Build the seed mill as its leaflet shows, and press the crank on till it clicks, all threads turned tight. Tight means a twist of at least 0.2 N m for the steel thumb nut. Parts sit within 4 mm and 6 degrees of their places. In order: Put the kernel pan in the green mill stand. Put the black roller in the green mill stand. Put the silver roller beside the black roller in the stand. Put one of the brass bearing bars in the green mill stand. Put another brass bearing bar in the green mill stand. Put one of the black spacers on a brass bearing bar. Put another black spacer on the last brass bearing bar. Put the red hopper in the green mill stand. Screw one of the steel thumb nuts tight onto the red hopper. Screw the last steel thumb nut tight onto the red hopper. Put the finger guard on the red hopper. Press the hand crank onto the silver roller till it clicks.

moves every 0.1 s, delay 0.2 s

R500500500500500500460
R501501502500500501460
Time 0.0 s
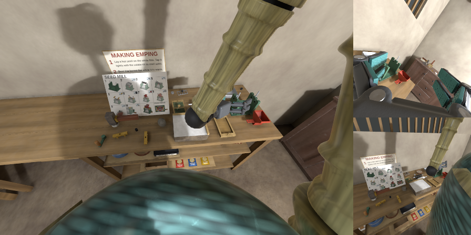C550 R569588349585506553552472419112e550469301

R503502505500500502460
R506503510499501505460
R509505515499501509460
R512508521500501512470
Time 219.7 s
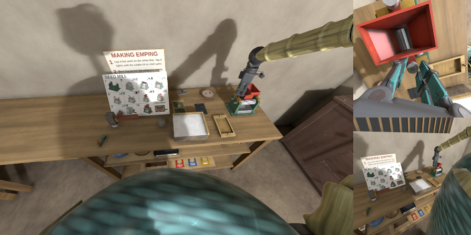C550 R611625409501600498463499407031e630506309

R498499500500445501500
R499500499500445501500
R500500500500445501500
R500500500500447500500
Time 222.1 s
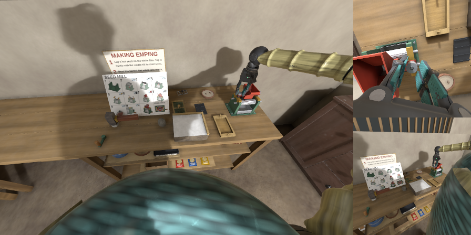C550 R611625409501600498404501527031e657542302

hold
hold
R499499500500500500469
hold
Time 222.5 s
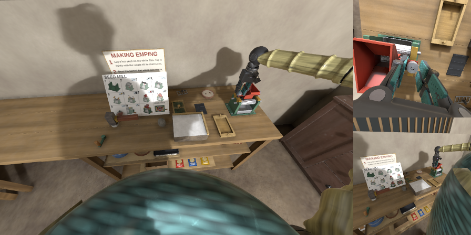C550 R611625409501600499400501504031e658545302

hold
hold
R499499501500501500500
R499499501500516500500
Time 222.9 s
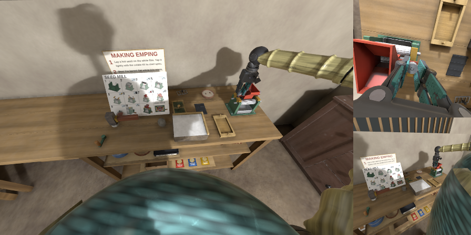C550 R611625409501600498400501504022e658545302

R499500501500536499500
R499500501501548499500
R499500501501552499500
R499500501500552499500
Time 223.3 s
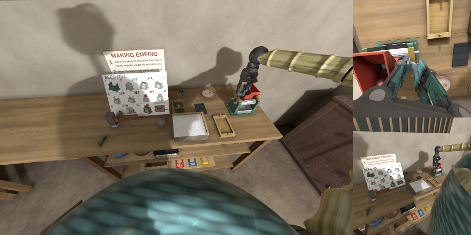C550 R611625409501600498407502538022e658544302

R499500502500552499500
R499500502500552499500e498495500
R499500502501552499500
R499500502501552499500
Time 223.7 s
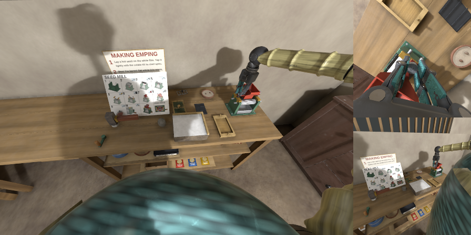C550 R611625409501600498461502592022e657541303

R499500502501551499500
R499500502501552499500
R499500502501552499500
R499500502501552499500
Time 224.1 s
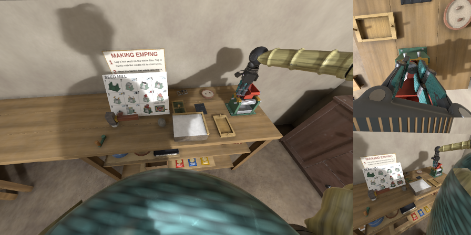C550 R611625409501600498536502593022e655538303

R499500502501552499500
R499500502501552499500
R499500502501552499500
R499500502501552499500
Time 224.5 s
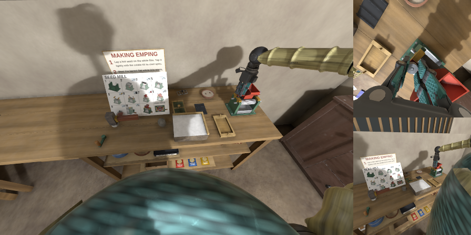C550 R611625409501600498591500541022e653534303

R499500502500552498500
R499500502500552498500
R499500502501553498500
R499501501501554499500e493489502
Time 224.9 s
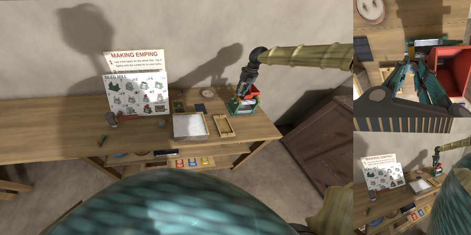C550 R611625409501600497594498466022e651529304

R499501501501554499500
R499501501500555499500
R499501501500555499500
R499501501500554499500
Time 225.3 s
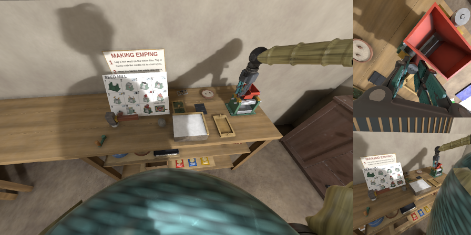C550 R611625409501600498541498409022e648524304

R499501501500538499500
R499500501500517499500
hold
hold
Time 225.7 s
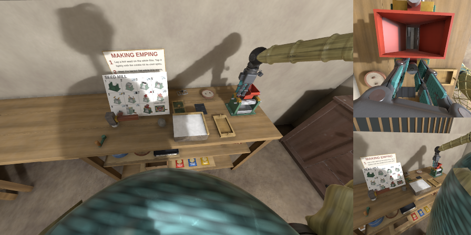C550 R612625409501600498481498402024e643518305

R499500501500516500500
R499500501500527500500
R499500501500519499500
R499500501500507499500
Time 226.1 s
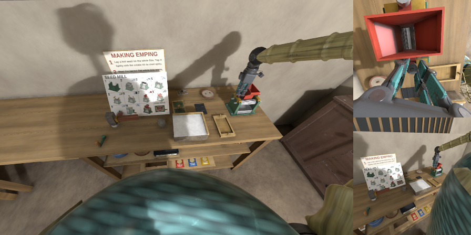C550 R611625409501600498464498407023e642517306

hold
hold
R499500501501501500510
R499500501501501500509
hold
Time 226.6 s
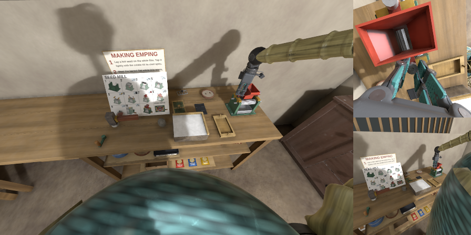C550 R611625409502600498455499411022e640515306

hold
R500497500
R500494500
R499487500
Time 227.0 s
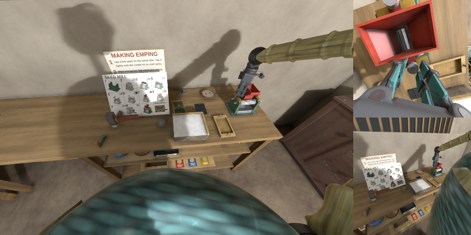C550 R611626409502600498454499411032e640515306

R499480499
R499474500500499500500
R498473501
R495476503502497499500
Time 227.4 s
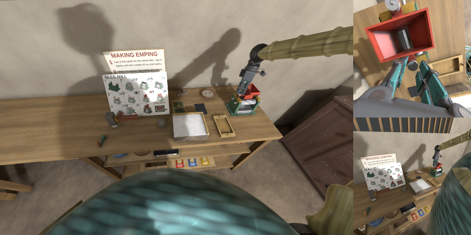C550 R611620409501600499454499411031e640513304

R491481505504494499500
R487486506506491499500
R483492509508489498500
R480496511509488498500
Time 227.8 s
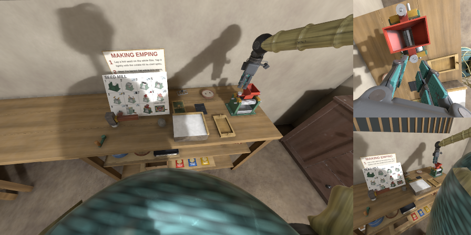C550 R609610410502600502458502409031e640509302

R478499512510487498500
R477500512511485497500
R477501512511485497500
R476503512510485497500
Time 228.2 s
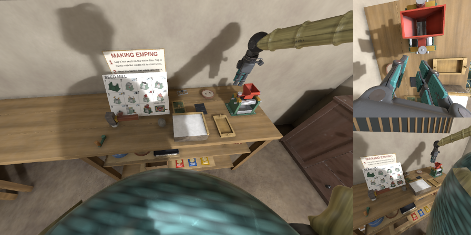C550 R601608415503599515476516404031e638507301

R476505513509484497500
R475507514509484497500
R475509514509484497500
R474511513507484496500
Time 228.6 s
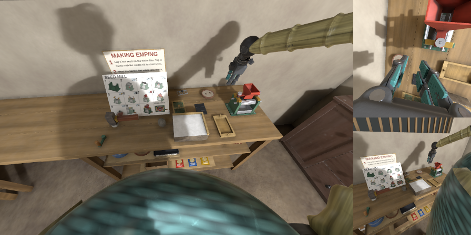C550 R591609421503595530500530405031e636506303

R473513514506484495500
R473514515505483495500
R472514514503483495500
R472514514502483495500
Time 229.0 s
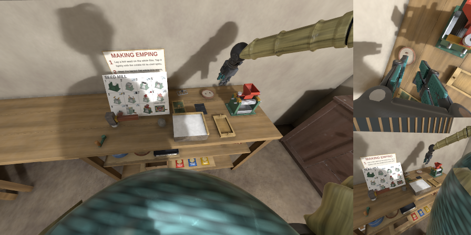C550 R580614427500591541525539411031e632509309

R472514515502483494500
R472514515502483494500
R471515514501483494500
R471514515501483494500
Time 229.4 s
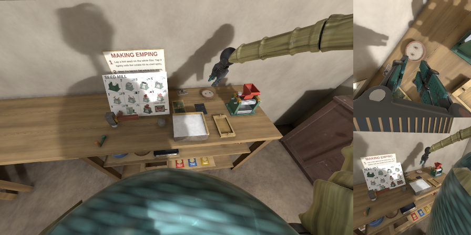C550 R568620433497590543550539423031e626514317

R472514515502483494500
R472514515502483493500
R472514515503483493500
R472514515504483493500
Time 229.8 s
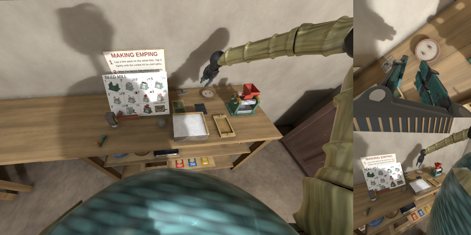C550 R555627440494590543572534439031e618520326

R473513514505484493500
R473513514506485493500
R473514514506485493500
R473514514506485492500
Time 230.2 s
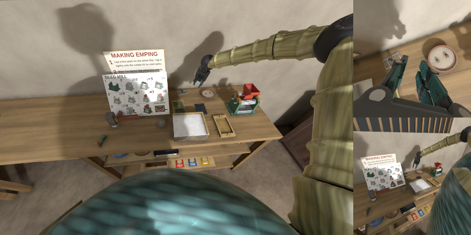C550 R543633446493589545588527461031e609526334

R474513514507485492500
R474513514508485492500
R473512514508485492500
R474513513507486492500
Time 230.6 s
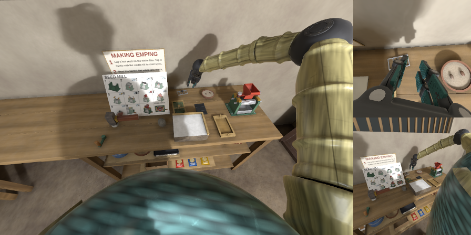C550 R532639453492586551597518485031e599531340

R476513512507487493500
R480510511506489494500
R485507508505492495500
R490505506504494496500
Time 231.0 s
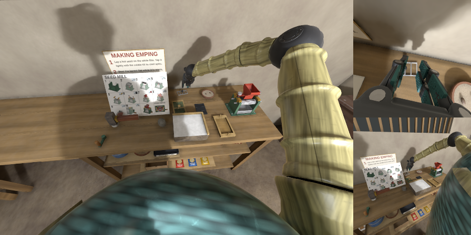C550 R520645459490581558599507508031e589535344

R493503503
R497501502501498499500
hold
hold
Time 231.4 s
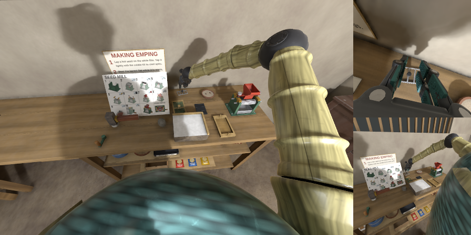C550 R515648462489578561599500517031e584538347

hold
hold
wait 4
R501502500500500500505
R501505501
